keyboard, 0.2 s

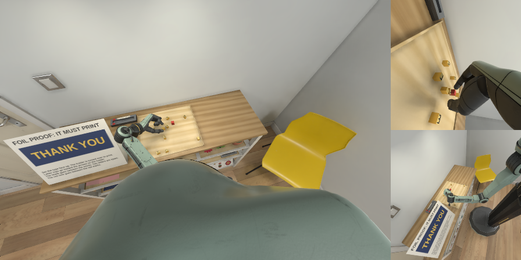R -224 734 474, 69 71 15, -12 -8 99, 18, tips 19 30 148, 20 83 150, 8 52 89, -13 48 80. Base. Camera 791, 0 85 52, 100 0 0

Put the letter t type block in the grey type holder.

> f3 x1
